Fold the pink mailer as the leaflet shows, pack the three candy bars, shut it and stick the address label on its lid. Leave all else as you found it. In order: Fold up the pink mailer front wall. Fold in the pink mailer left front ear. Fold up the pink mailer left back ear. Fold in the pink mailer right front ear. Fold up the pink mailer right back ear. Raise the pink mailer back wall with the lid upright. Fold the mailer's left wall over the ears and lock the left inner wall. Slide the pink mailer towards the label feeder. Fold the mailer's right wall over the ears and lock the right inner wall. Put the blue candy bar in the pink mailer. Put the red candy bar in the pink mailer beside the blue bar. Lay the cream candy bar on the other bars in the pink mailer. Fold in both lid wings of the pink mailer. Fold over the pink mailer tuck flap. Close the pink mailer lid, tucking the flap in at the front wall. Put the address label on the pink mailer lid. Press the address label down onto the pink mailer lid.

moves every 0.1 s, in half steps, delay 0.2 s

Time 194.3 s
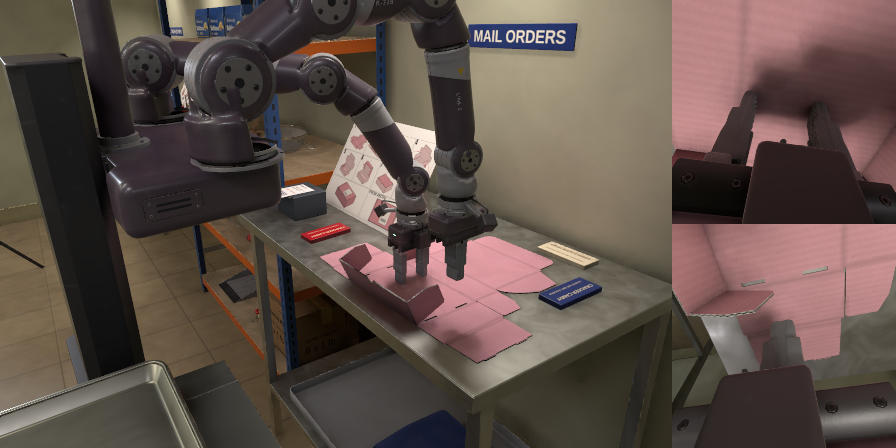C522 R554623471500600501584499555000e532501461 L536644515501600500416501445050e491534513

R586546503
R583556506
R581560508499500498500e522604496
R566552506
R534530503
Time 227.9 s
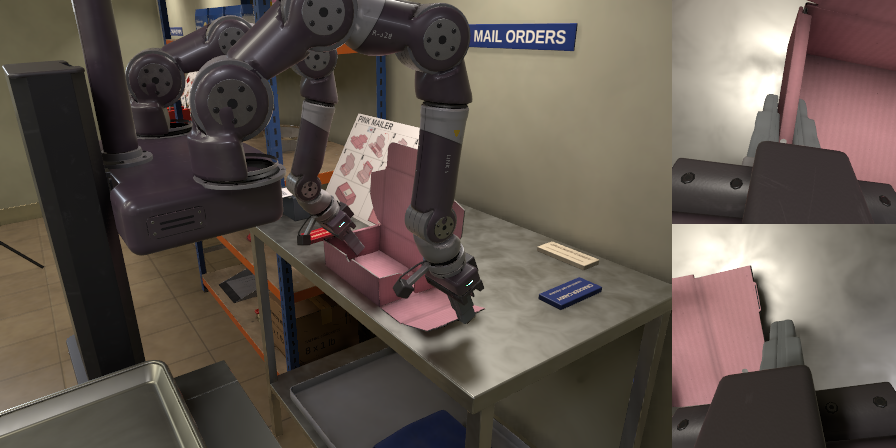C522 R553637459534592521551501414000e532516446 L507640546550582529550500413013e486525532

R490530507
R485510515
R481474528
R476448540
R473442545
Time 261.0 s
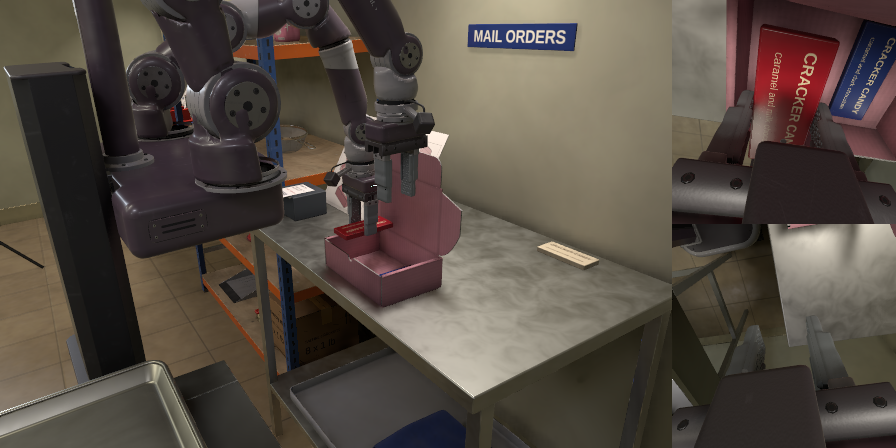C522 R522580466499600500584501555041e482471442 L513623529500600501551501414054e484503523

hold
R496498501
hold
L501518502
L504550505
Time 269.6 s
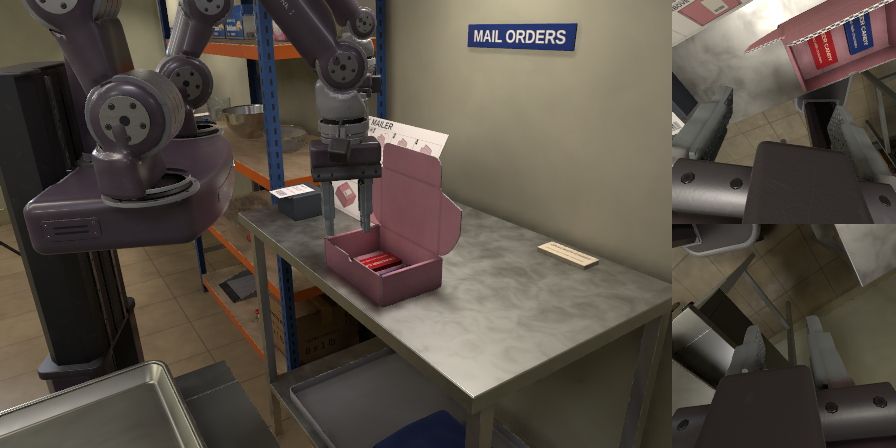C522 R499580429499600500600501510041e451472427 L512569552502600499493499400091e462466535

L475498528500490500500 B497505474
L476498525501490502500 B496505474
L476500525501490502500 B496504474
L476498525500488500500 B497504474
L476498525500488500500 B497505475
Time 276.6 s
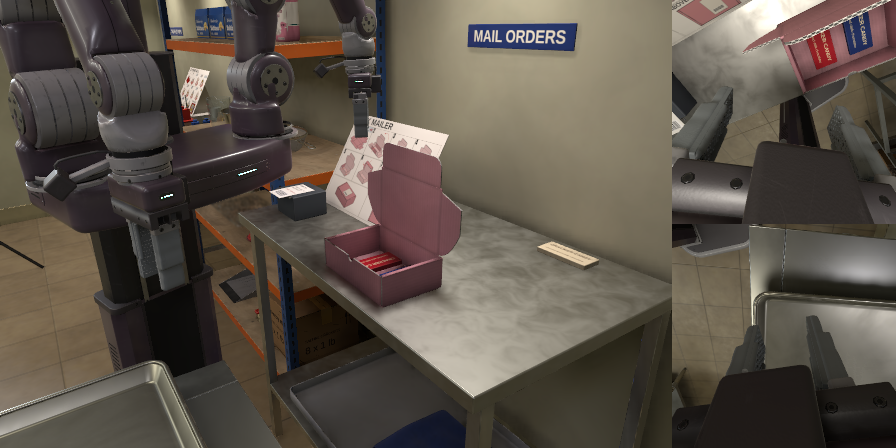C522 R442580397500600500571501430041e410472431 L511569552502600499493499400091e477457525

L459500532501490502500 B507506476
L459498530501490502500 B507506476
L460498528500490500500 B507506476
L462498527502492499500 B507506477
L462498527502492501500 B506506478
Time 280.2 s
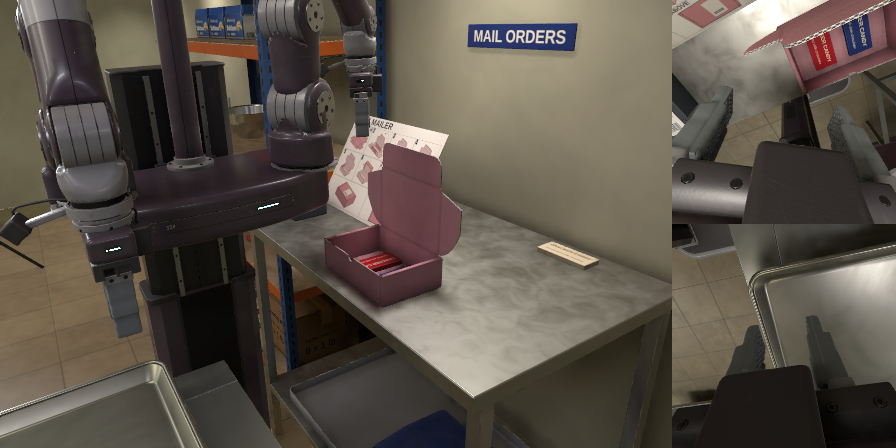C522 R431593391500600500551501414041e409485433 L512569552502600499493499400091e485467506

hold
R499500498 L545498498496510493500
L592494495494522485500
L615494495493526481500
L615498495492526479500
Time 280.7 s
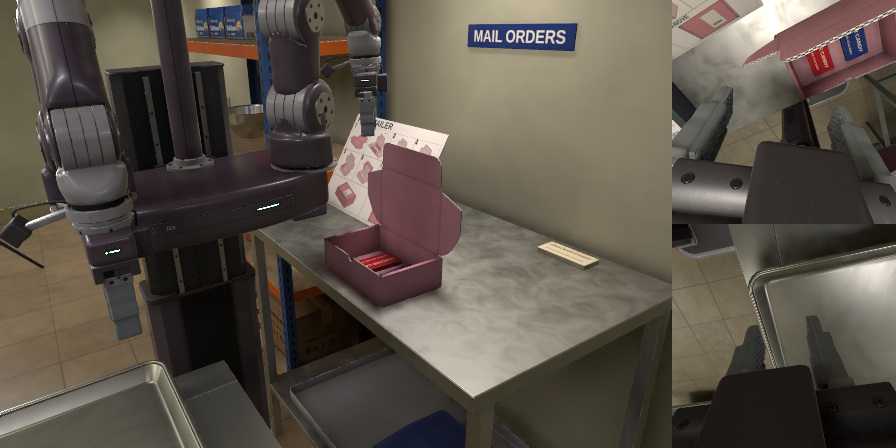C522 R431593391500600500551501414041e409485433 L521568551506600496485497401091e488467509

L610506492492524479500
L605518489494522479500
L600534486495516481500
L596546486495512481500
L593554484493510483500
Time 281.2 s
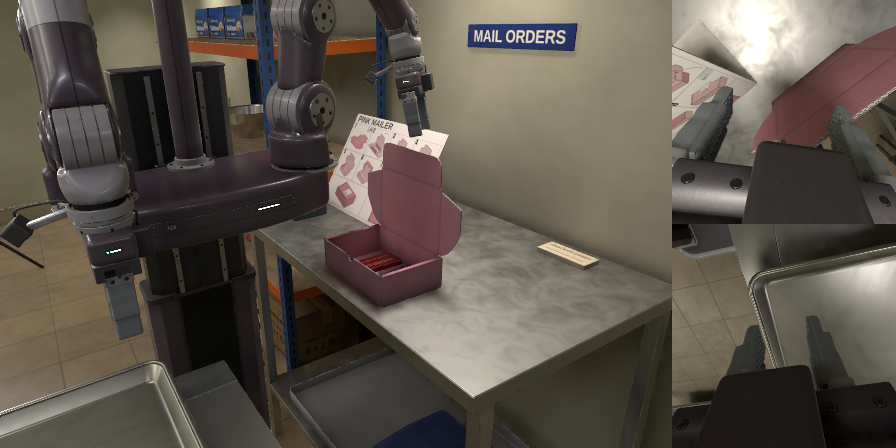C522 R431593391500600500551500414041e409485433 L550572549520597487465495407091e501472519

L591560483493510483500
L591562483495510483500
L589560483495510483500
L588560481496510485500
L588560479496508487500
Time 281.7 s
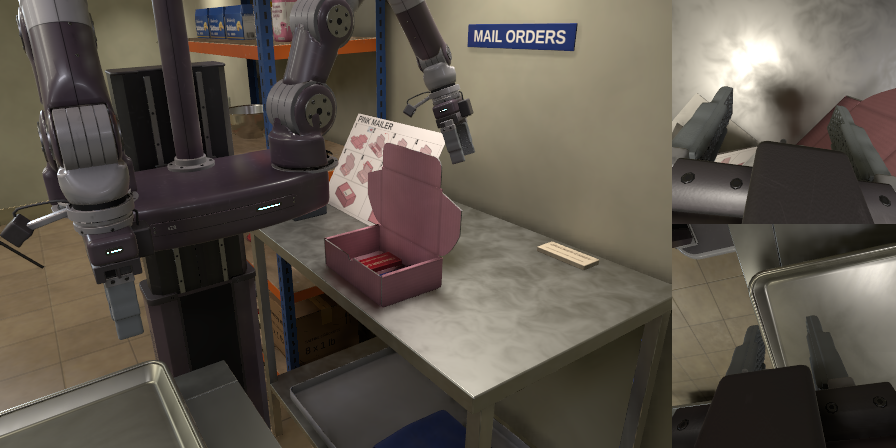C522 R432593392500600500551500414041e409485433 L574588545531593479455495411091e519484528

L586562480497508488500
L586560480499508488500
L587560478499508488500
L587560478497506488500
L585562478497506488500
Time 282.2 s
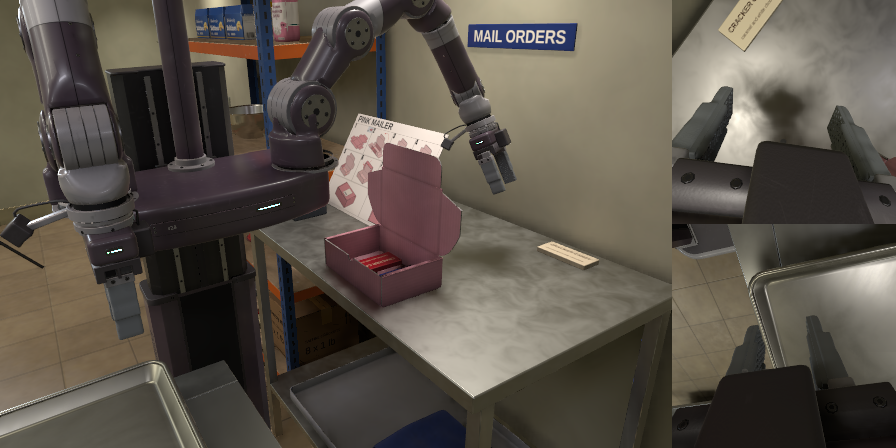C522 R432593391500600500551500414041e409485433 L598605540538589473448497415091e536502532

L586560480497508488500
L587560478497508488500
L587560478497506488500
L588560479499506488500
L582556481499506488500
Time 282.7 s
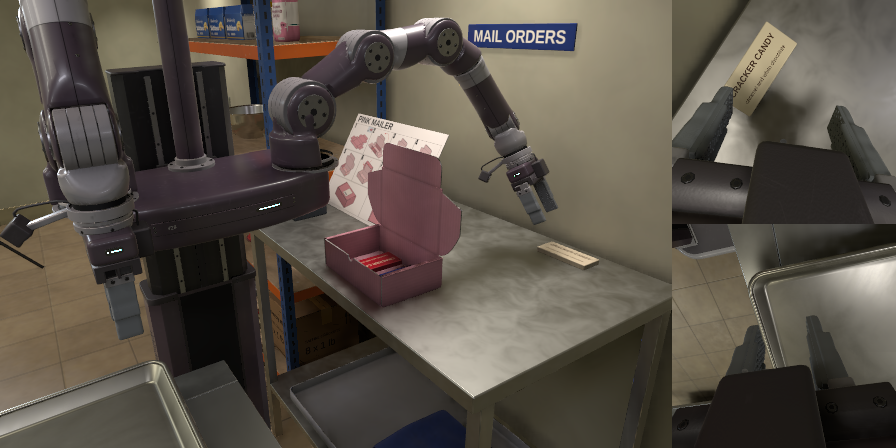C522 R432593391500600500551500414041e409485433 L621621535542584467442498419091e550526532

L550536486
hold
L500496500501500496500
hold
hold
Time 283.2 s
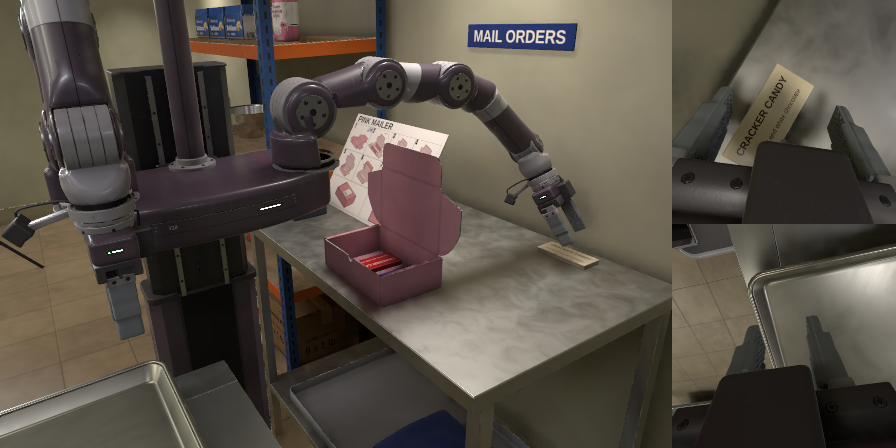C522 R432593391500600500551501414041e409485433 L632629532546582465439501421091e554541530

hold
hold
L499498498
L497498497
hold
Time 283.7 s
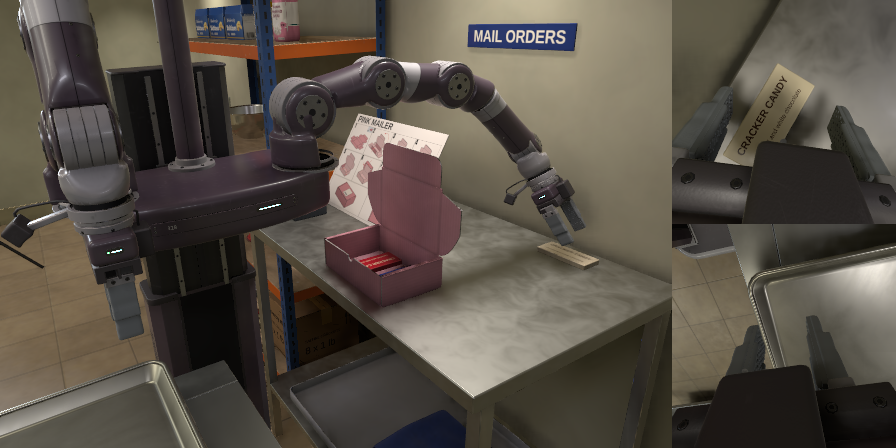C522 R432593391500600500551501414041e409485433 L632629532546582465439501421091e554541530

hold
hold
L495520505500504500500
L494542508500506500500
L494548508498506501500
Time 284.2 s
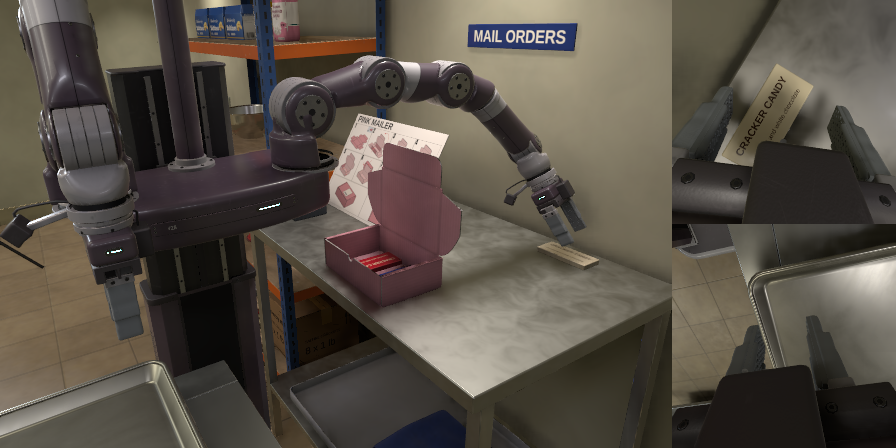C522 R432593391500600500551501414041e409485433 L632631532546582465438501421091e554543530

L497538505
L497532503500502500500
L496524501
L496514499
hold
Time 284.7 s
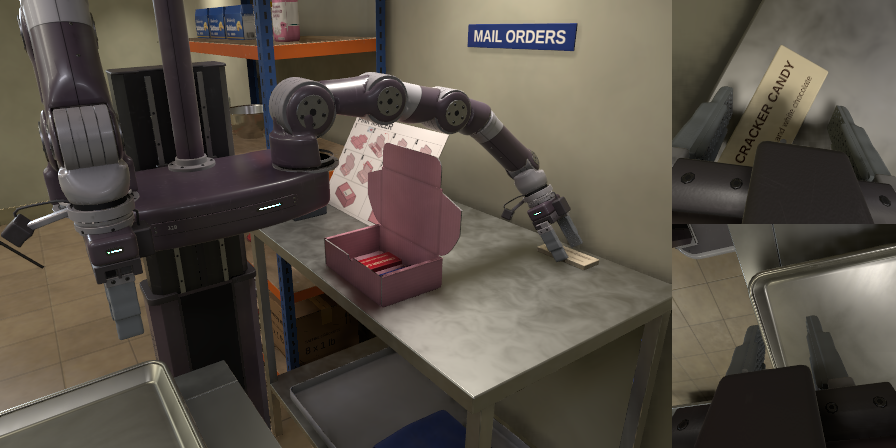C522 R432593391500600500551501414041e409485433 L631642533544582463435500424091e553556531

hold
hold
L498496499500500500497
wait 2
L498498501499500498497
hold
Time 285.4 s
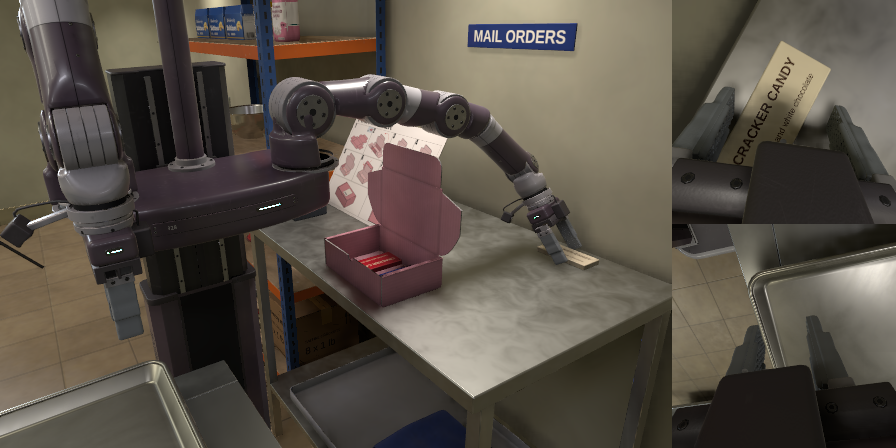C522 R432593391500600500551501414041e409485433 L631642533544582463436500424088e553557531

L498498499500500500497
hold
L498498499500500500497
hold
L498496501500500500497
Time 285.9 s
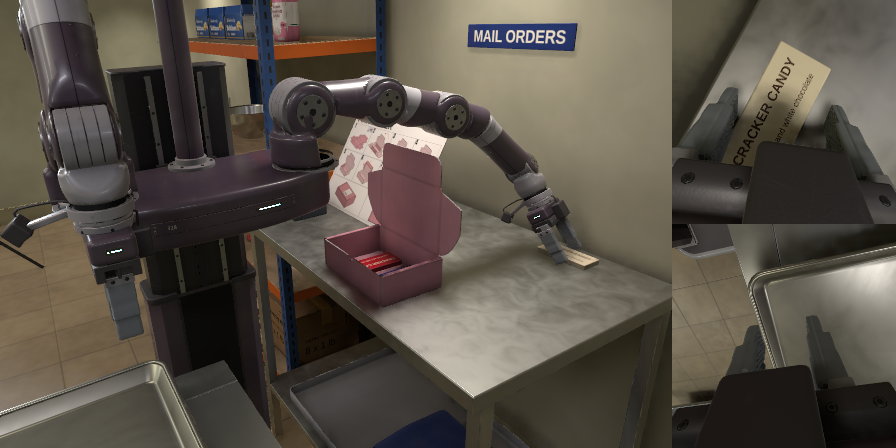C522 R432593391500600500551501414041e409485433 L631642533544582463435500424079e553557531

hold
L498498499502500499497
L498498499
L498498499500500500497
hold
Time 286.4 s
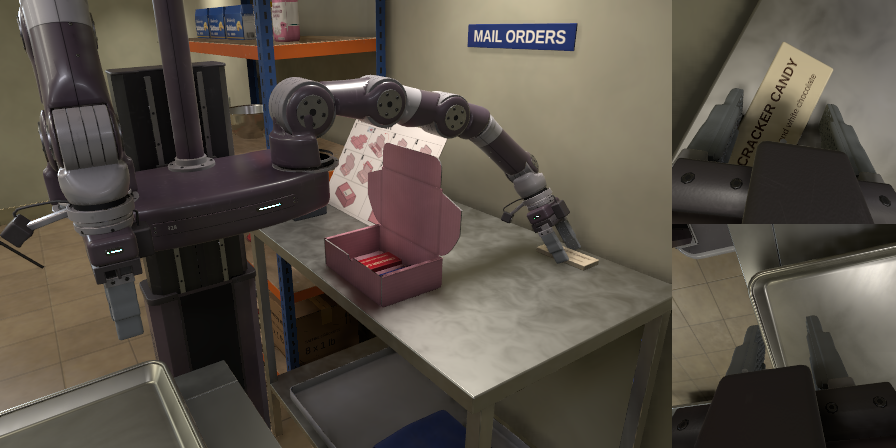C522 R432593391500600500551501414041e409485433 L631642533544582463435501424073e553557531

L498496499500500500497
hold
L498498499500500500497
hold
L498498501500500500497
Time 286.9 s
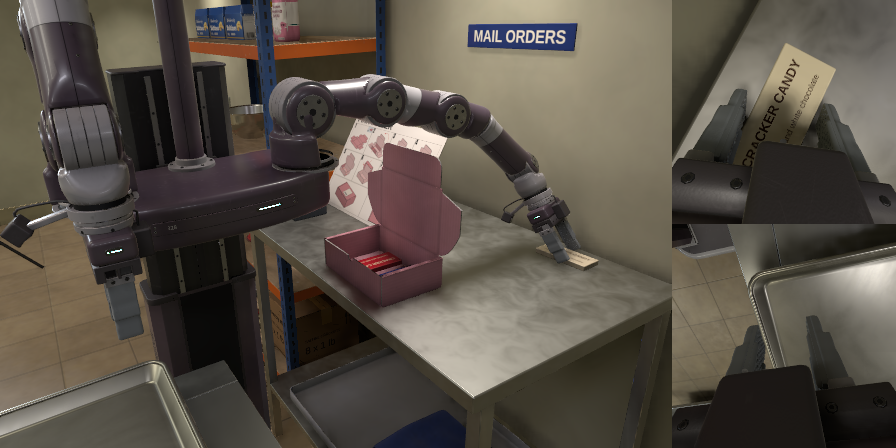C522 R432593391500600500551501414041e409485433 L631642533544582463435501424064e553557531

hold
L496498499500500500497
hold
L498496499499500498497
hold
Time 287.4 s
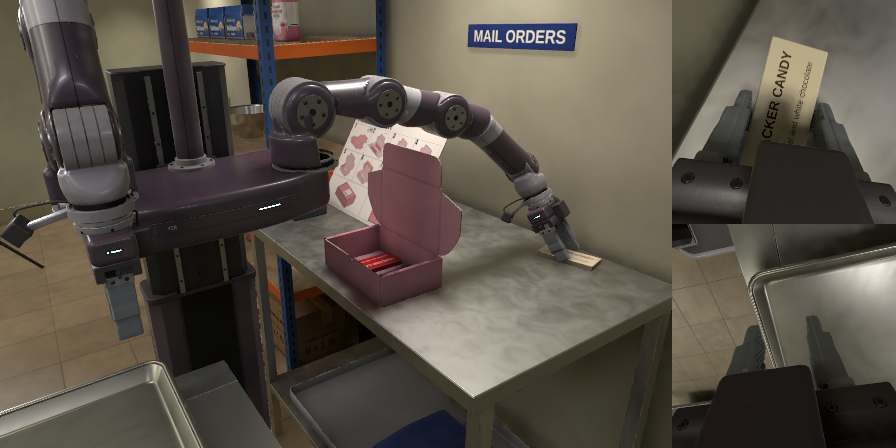C522 R432593391500600500551501414041e409485433 L631642533544582463435500424059e553557531

L498496501500500500497
hold
hold
hold
hold
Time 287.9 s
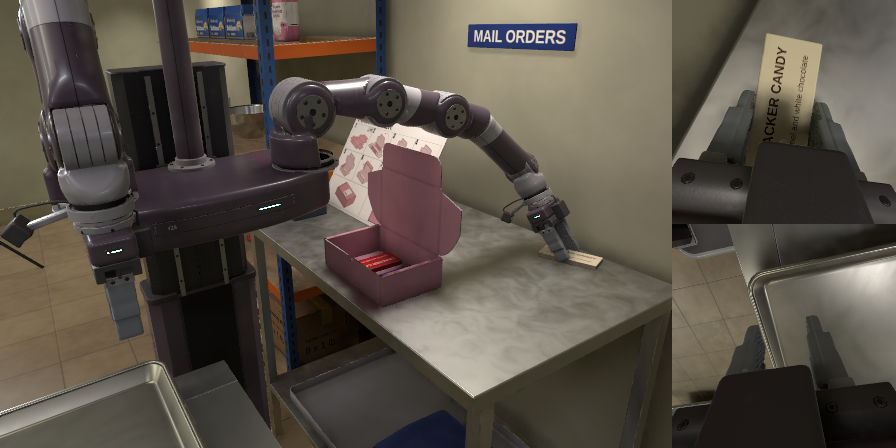C522 R432593391500600500551501414041e409485433 L631642533544582463435500424054e553557531

hold
hold
L498496499
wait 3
R498490501e501490502 L496486499e502486501
R498474501e501476502 L496472499e502470501
R498458499e499462502 L498454501e502458501
R496452499e499456502 L498448501e500452500
R496454499e499456502 L498448501e500454500
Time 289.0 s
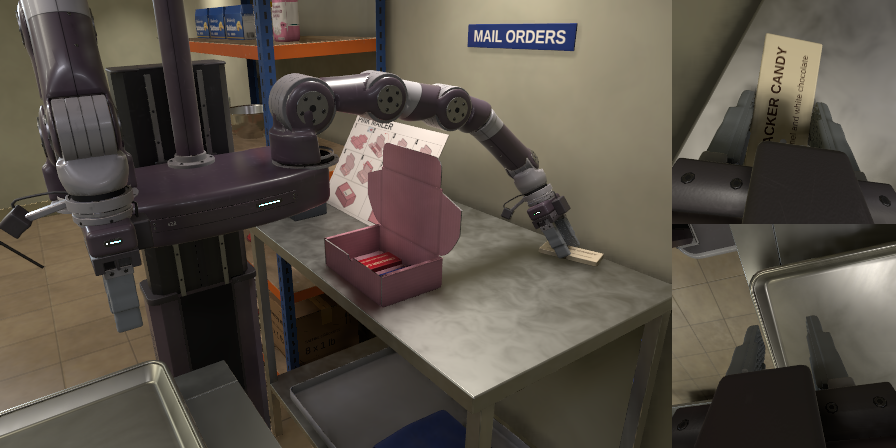C522 R432588391500600500551501414041e409480433 L631637533544582463435500424054e553551531

R498458501e500458500 L498454499e500460500
R498458501e500458500 L498456499e500462500
R498458499e500458500 L498458499e500462500
R498464499e501464498 L496462499e498468501
R498478499e505472495 L496474499e498482499
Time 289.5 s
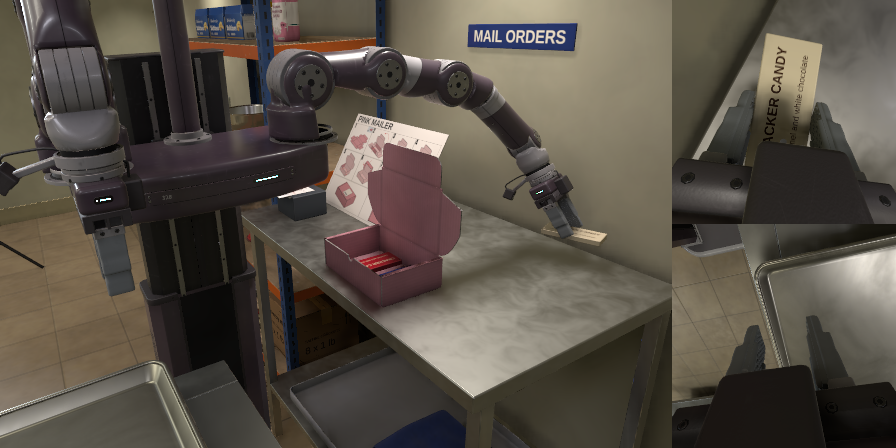C522 R432576391500600500551500414041e409469433 L631625533544582463435501424054e554539531

hold
hold
hold
hold
hold
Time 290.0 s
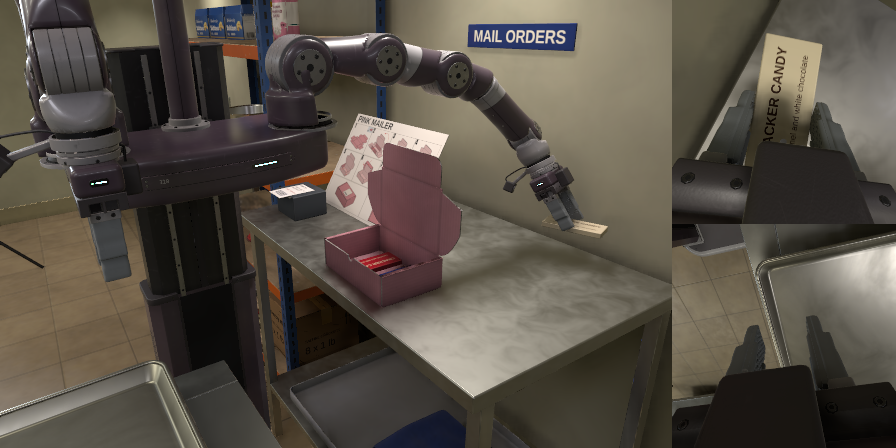C522 R432573391500600500551501414041e409465433 L631622533544582463435500424054e553536531

L519478464500490500500
L540462427500480500500
L547454408500478500500
L546456406500478500500
L542456407499478498500
L536460407499478498500
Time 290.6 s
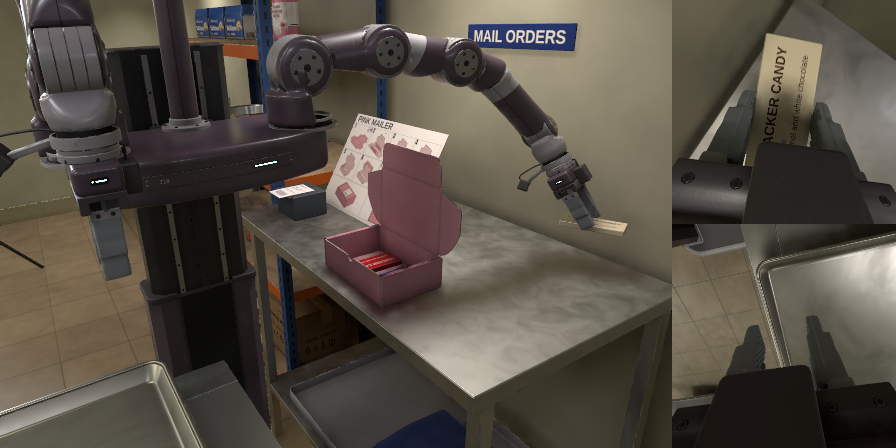C522 R432573391500600500551501414041e409465433 L640616519548582469446500416054e558527519

L527468403500478500500
L517478398500478500500
R496498501 L508484394499478498500
L501488394499478498500
L501486394500478500500
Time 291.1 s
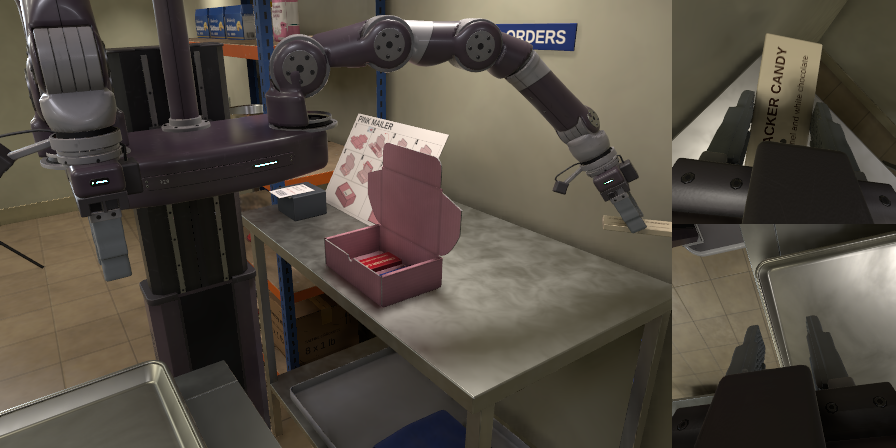C522 R432573391500600500551501414041e409465433 L648608492554582480465500406054e560520500

L496488397498480501500
L472488408498492499500
L444486420499504498500
L432486436500510500500
L434488450500510500500
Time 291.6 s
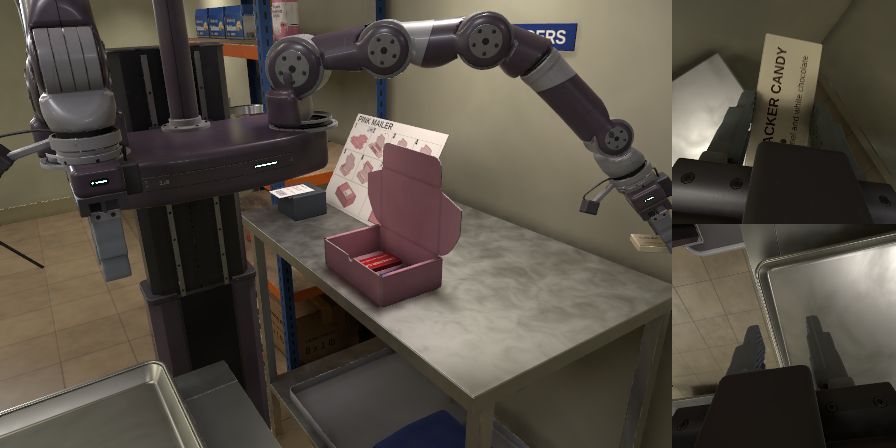C522 R432573391499600500551501414041e409465433 L645606465557581487478500403054e558513482

L440490457500510500500
L435490452501512502500
L426490444499516502500
L416488438498518501500
L411488434498518501500
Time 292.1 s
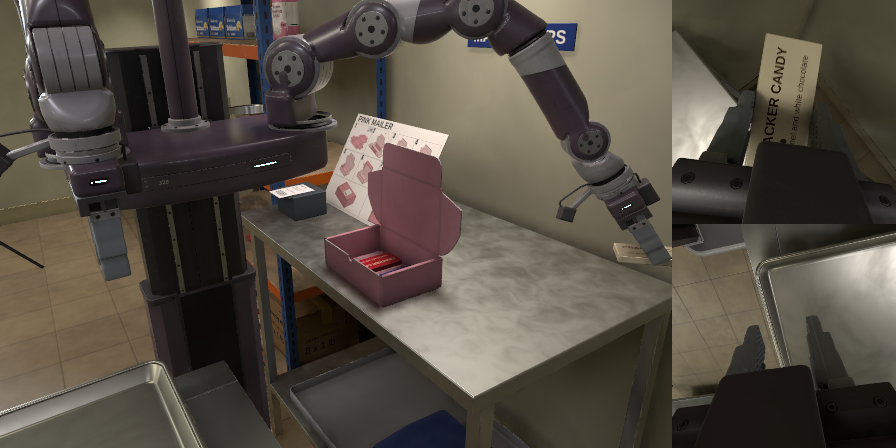C522 R432573391500600500551501414041e409465433 L628604451555581482468501405054e553503474

L406488433501518502500
L404490433501518502500
L403494436500518500500
L402496438500518500500
L400496441501520502500
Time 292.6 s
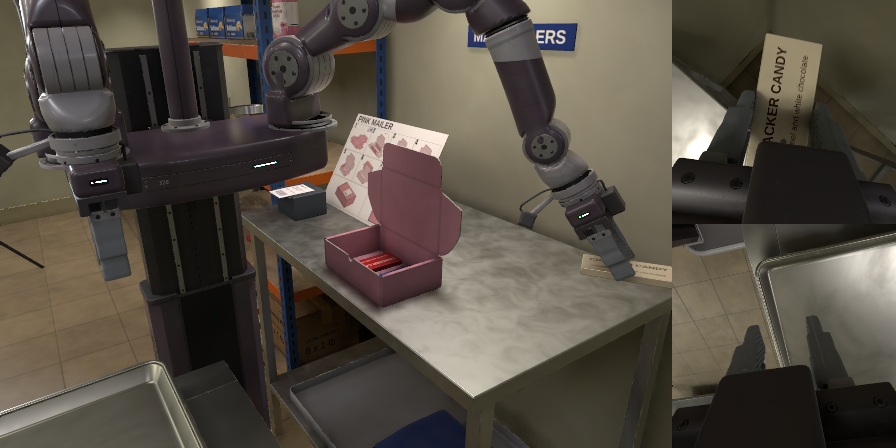C522 R432573391500600500551501414041e409465433 L605601433552581473453501412054e543494464

L400496441499520502500
L400496441498520501500
L400496441500520500500
L400496441500518500500
L401496443500518500500
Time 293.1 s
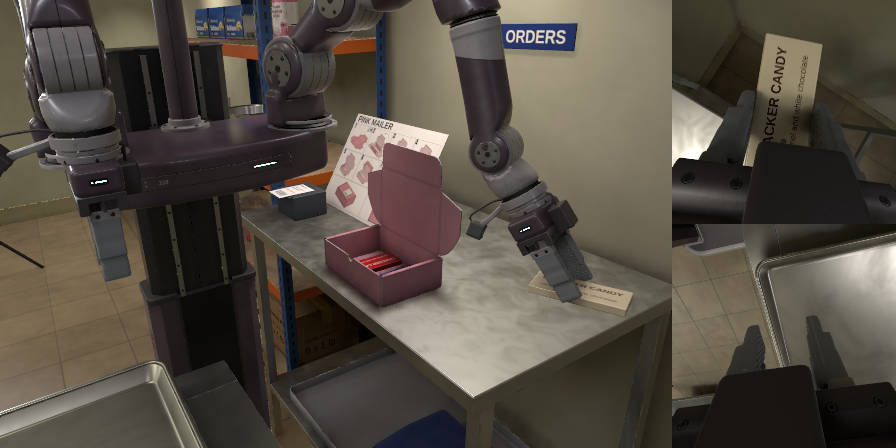C522 R432573391500600500551501414041e409465433 L579601416546581464438500422054e531489453

L398500448501520502500
L397500452501518502500
L395500459498516501500
L391502466498512501500
L389506473501510502500
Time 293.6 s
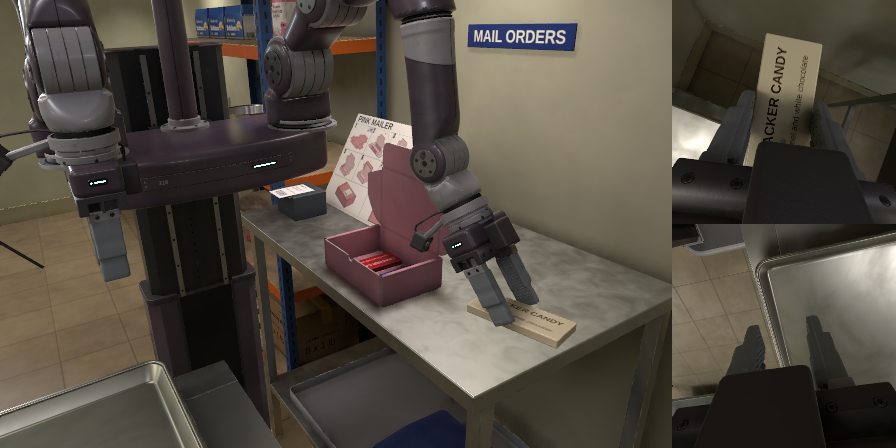C522 R431573391500600501551501414041e409465433 L552601402540581457426501433054e516488442

L389506475501510502500
L390506477500512500500
L390506479500512500500
L388506480500512500500
L388508480501510502500
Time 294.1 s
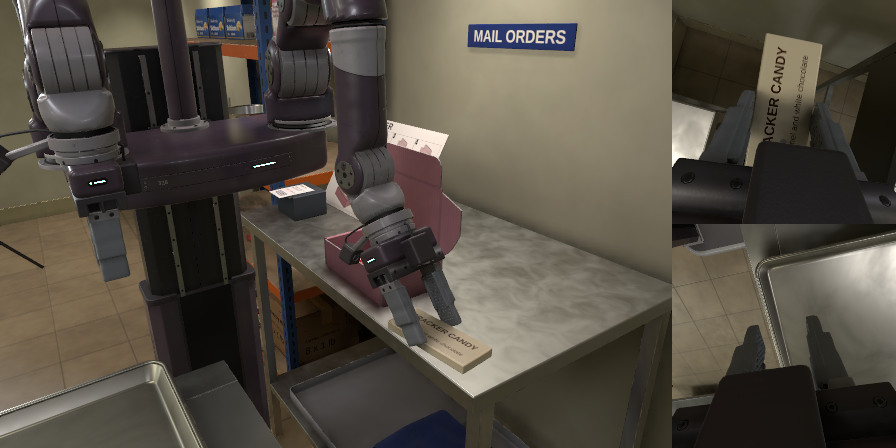C522 R431573391500600501551501414041e409465433 L523603394535581453420500440054e496488434

L390508479501510502500
L390506477501510502500
L414504483498508501500
L457502494498506501500
hold
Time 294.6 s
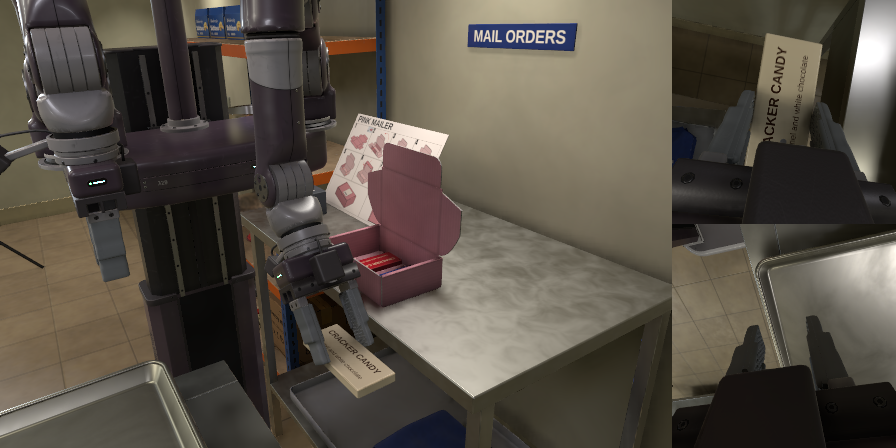C522 R431573391500600501551501414041e409465433 L493605387530582451415500448054e475490431

L503498503
R503498503
hold
hold
hold
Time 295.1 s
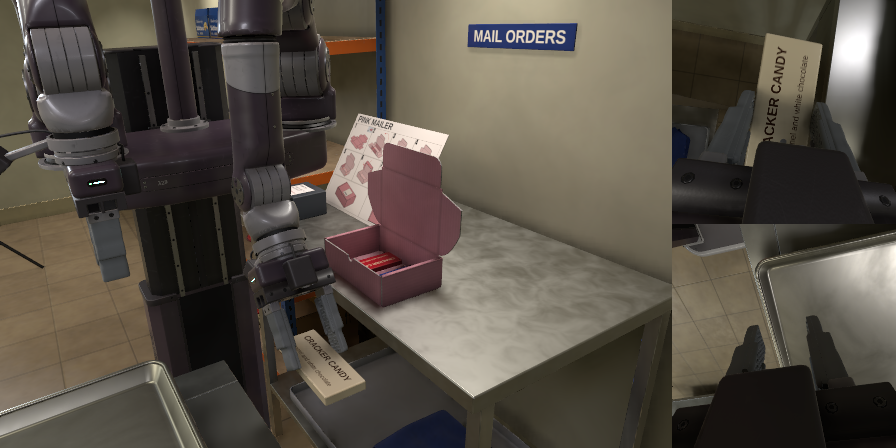C522 R431573391500600501551501414041e409465433 L490605387529581450414499449054e474491431

hold
hold
L503498503
hold
L501498504500498500500
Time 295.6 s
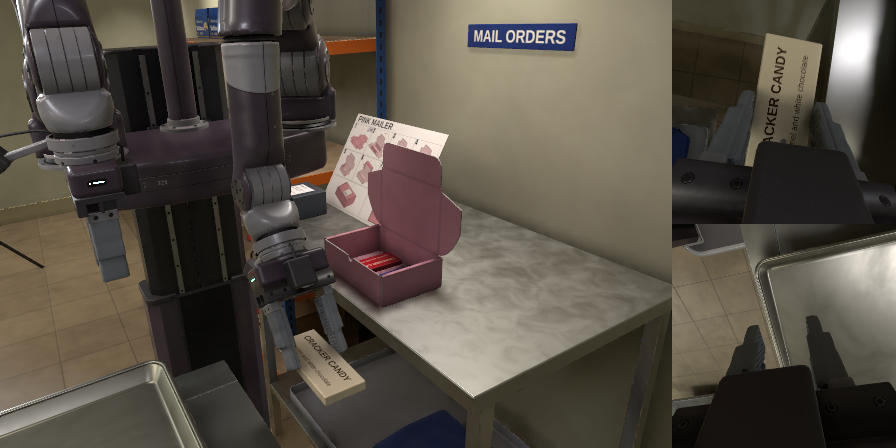C522 R431573391500600501551501414041e409465433 L490605387529581450414499449054e475491431

hold
L499498504500500500500
hold
hold
hold
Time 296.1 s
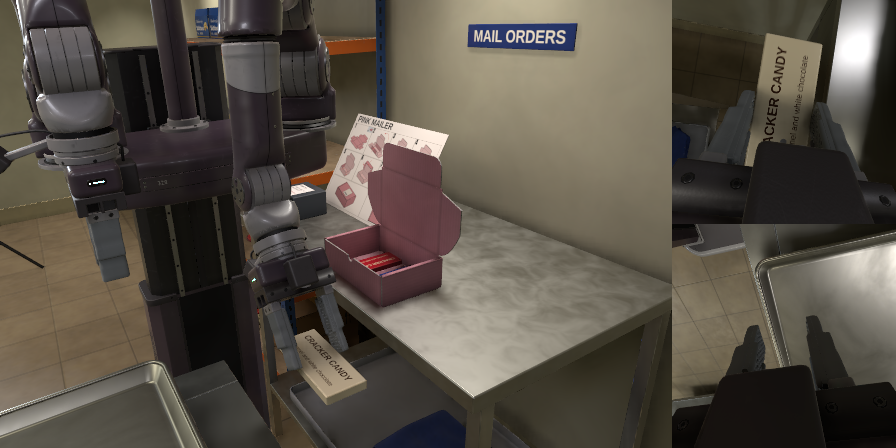C522 R431573391500600501551501414041e409465433 L490605387529582450414500449054e474491431

B500500501
B498498507
B495494520
B491489535
L497496503 B488485549
B485482560
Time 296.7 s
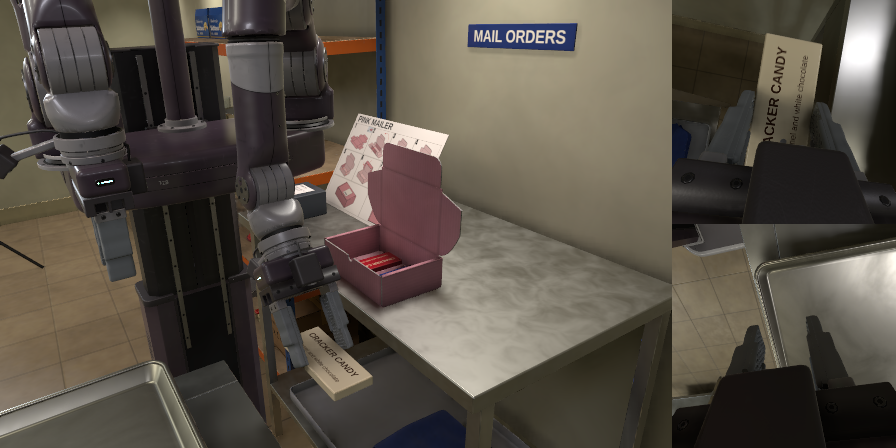C522 R434573391500600501556501417041e409465432 L494605391532582452417499444054e474490434

B483479568
B482477573
B482477575
B482477573
B483478569
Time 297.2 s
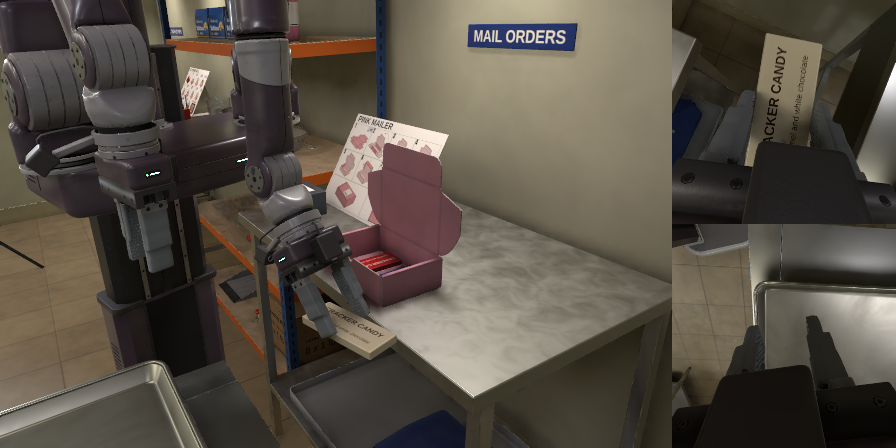C522 R443573396500600500575501433041e410465429 L501605410543582461434500425054e473490447

B485481562
B488485552
B490488539
B494492525
B497497511
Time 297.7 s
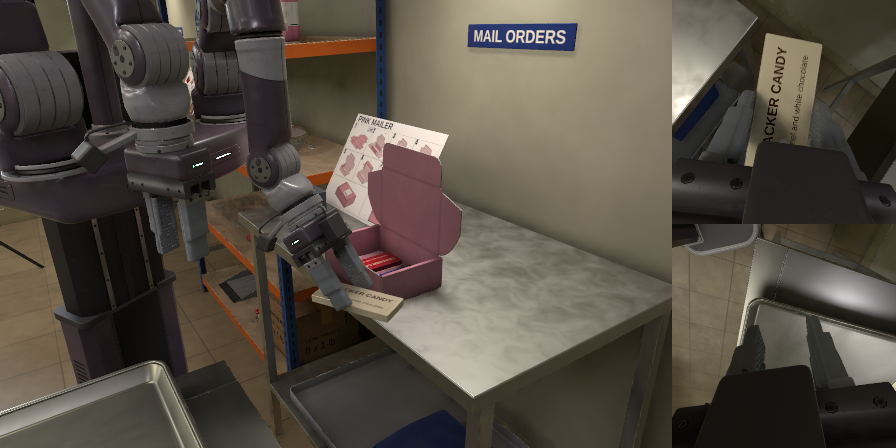C522 R450573401500600500587501450041e411465427 L504605427550582471451500413054e468490457

B500499507
B501498512
B502496523
B502494533
B503492542
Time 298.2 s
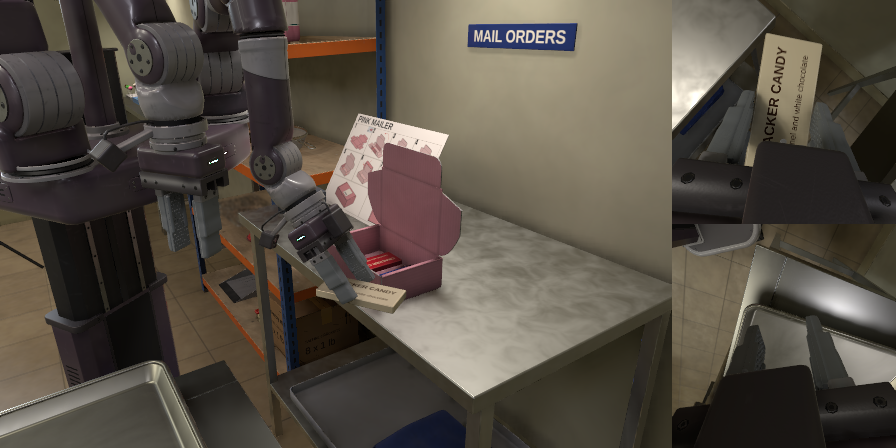C522 R454573403499600500589501455041e413465426 L506605432552582474456499410054e469490460

B504490550
B505489558
B505488565
B506487570
B506486575
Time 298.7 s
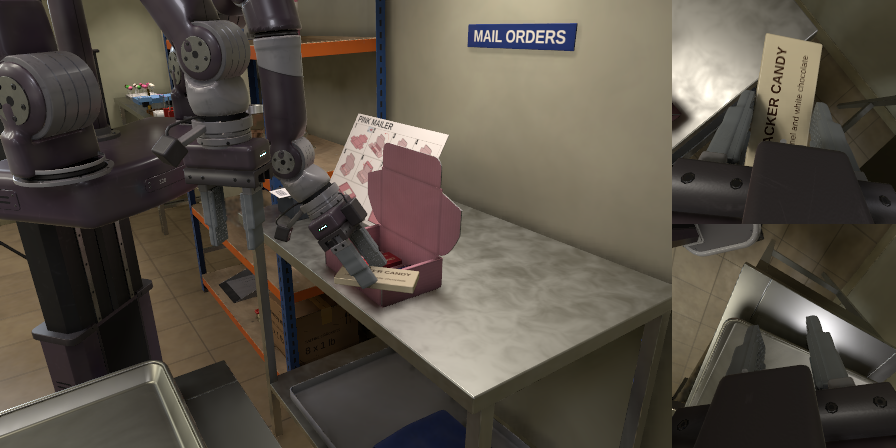C522 R469573408499600500596501473041e424465423 L514605447556582484474500404054e472490467

B506486579
B506486582
B507485583
B507485583
B507485581
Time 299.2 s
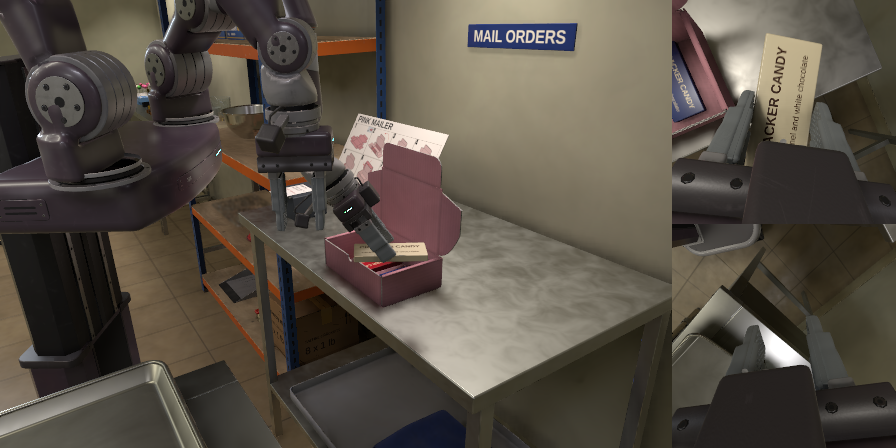C522 R488573422499600500600501503041e441465424 L520605472558582501503500400054e474490480

B507486579
B506486576
B505487571
B505488566
B505489559
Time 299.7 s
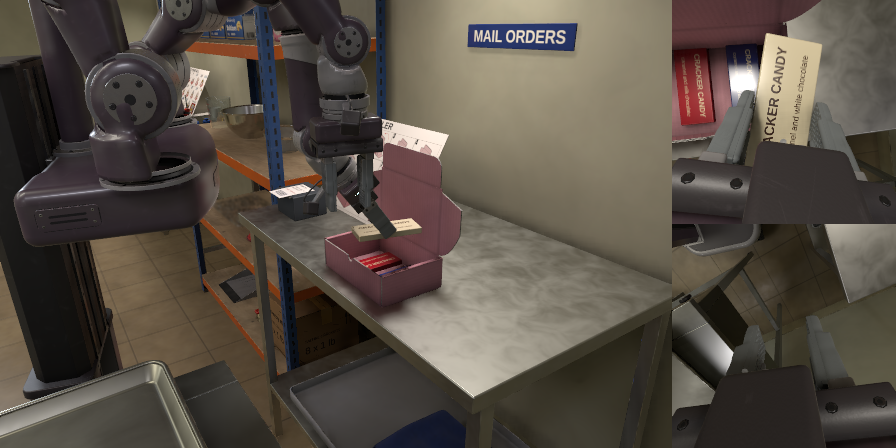C522 R503573441499600500595501531041e457465429 L520605498555582518531500405054e473490492

B504490552
B503492543
B503494534
B502496525
B501497516
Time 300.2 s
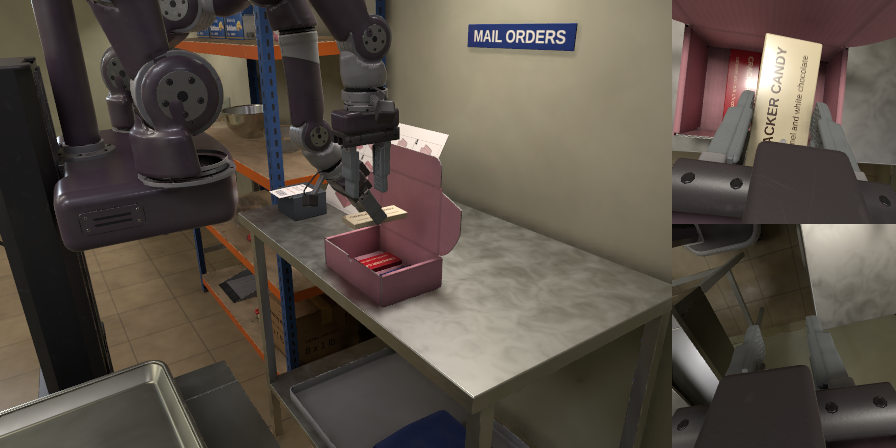C522 R509573454499600500588501548041e466465434 L515605514551582527548500412054e470490499

hold
hold
L498502501 B500500500
L506528507
L512556513
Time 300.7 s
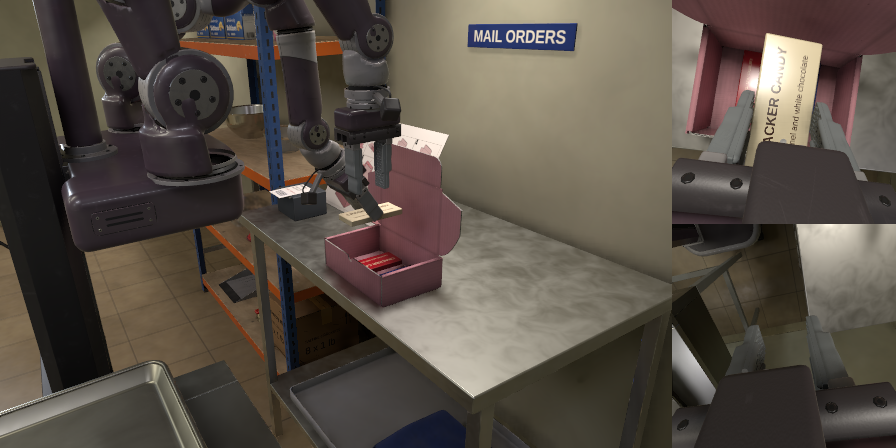C522 R509573457499600500587501550041e467465435 L514605516550582529550500414054e470491500

L515572517
L516572514
L511572511
L506572507
L501568502
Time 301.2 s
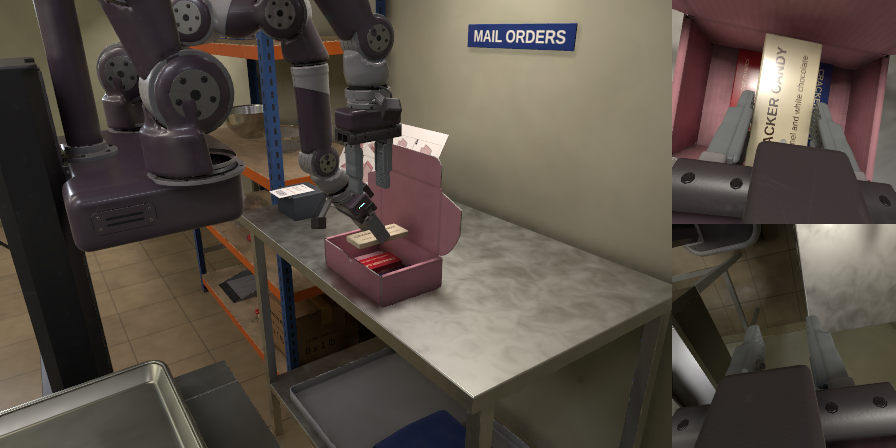C522 R510573457499600500587501550041e467465435 L519623520550582529551500414054e477508503

L500560500
L498546501
L496530501
L496514501
L498504501500500500515
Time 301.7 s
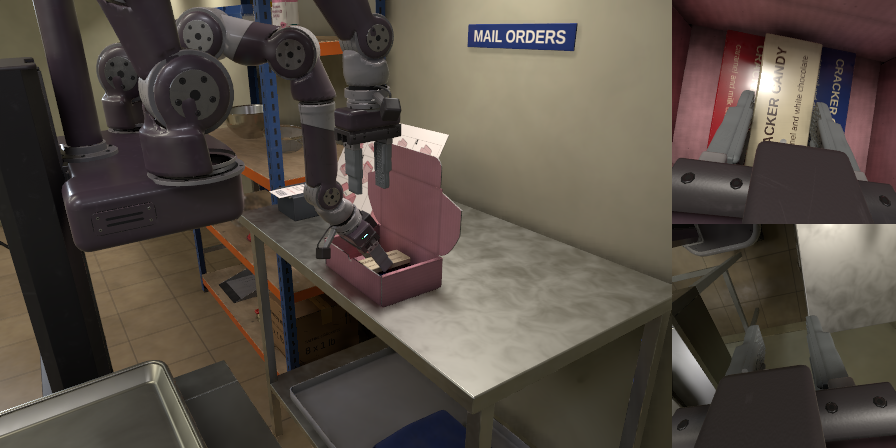C522 R510573457499600500587501550041e467465435 L519638520550582529550500414054e479522503

hold
hold
hold
hold
hold
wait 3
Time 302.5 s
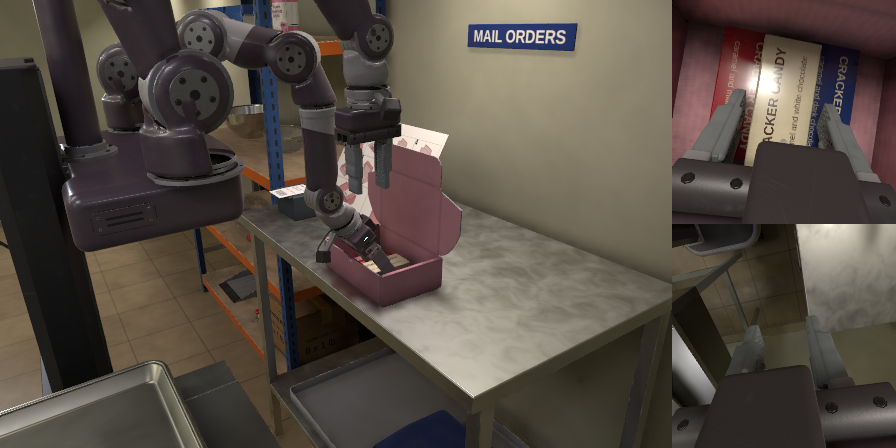C522 R510573457499600500587501550041e467465435 L519638520550582529550500414069e479523503

hold
R525520514499500502500 L493456498
R553544527 L489414497500500500497
R567556531 L485400500499504502500
R569556530 L480410510500510508497
R567554531 L468430526501524518500
R560550529501498496500 L456452542501538527497
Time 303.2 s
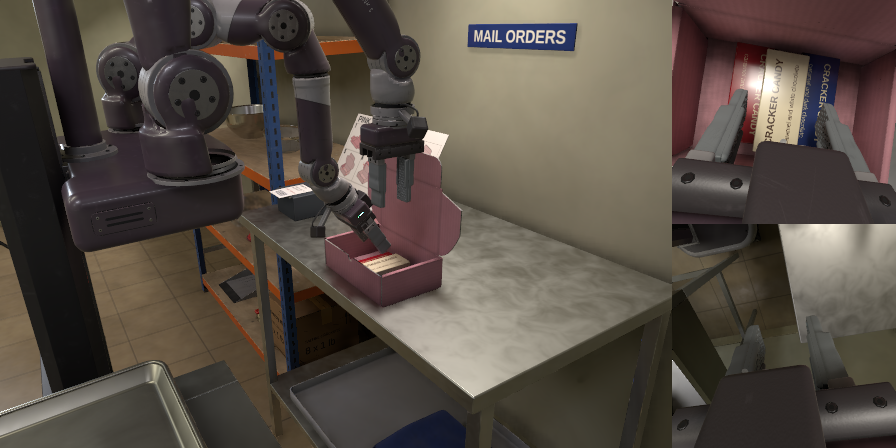C522 R523584463497600499587503550041e483474443 L516620520549583527547501412063e475504505

R539530520 L450462550502546529500
L450462551502548529497
L450462550505548526500
R496498499501500498500 L451464547507550523497
L454466544509550524500
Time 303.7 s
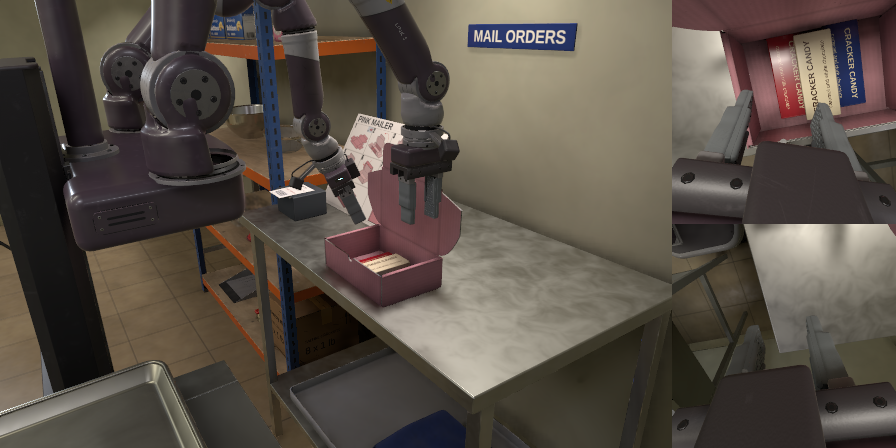C522 R532591467499600499586502551041e491481447 L505609532536593512508510401057e467488521

L457468545511550524497
L460470542511550524500
L459470545508550523497
L457468545506550521500
L457466545504550522497
